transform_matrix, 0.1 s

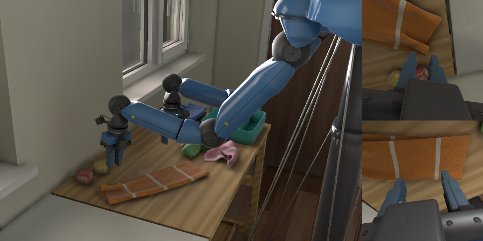R 510 112 167, -1 0 -100, -30 -95 1, 60. L 614 354 142, 12 1 -99, 40 92 6, 23. Base. Camera -154 1469 875, 39 -84 -39, -90 -43 4
right matrix: 0.953 -0.304 -0.012 0.510 -0.304 -0.953 -0.005 0.112 -0.010 0.008 -1.000 0.167; gripper: 0.060
left matrix: -0.909 0.397 0.124 0.614 0.401 0.916 0.012 0.354 -0.108 0.060 -0.992 0.142; gripper: 0.023
base: 0.000 0.000 0.000

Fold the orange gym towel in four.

right matrix: 0.904 -0.427 -0.007 0.512 -0.427 -0.904 0.000 0.124 -0.006 0.004 -1.000 0.173
left matrix: -0.895 0.433 0.113 0.610 0.437 0.900 0.012 0.356 -0.096 0.060 -0.994 0.146; gripper: 0.022
